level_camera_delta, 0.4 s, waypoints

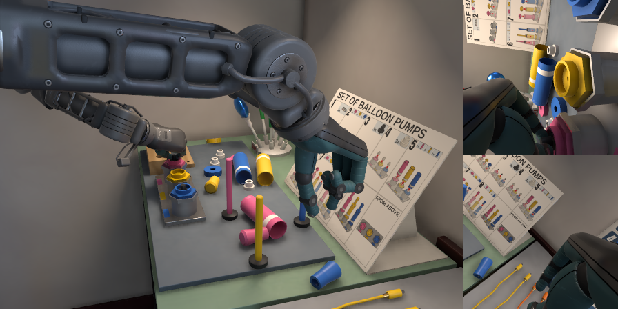R 119 270 474, 0 100 -1, 86 0 51, 8, tips 15 31 124, 15 64 126, 7 43 74, -10 40 66. L -162 425 1019, -5 66 75, -100 2 -8, 1, tips 15 -35 124, 16 -57 126, 7 -45 63, -10 -43 55. Base. Camera 1285, 0 38 92, 100 1 0

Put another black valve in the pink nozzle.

R500500500500500500501t500499500i500500500m500500500r500500500 L500500500500500500504t500504500i500497499m500500500r500500500 B500500500
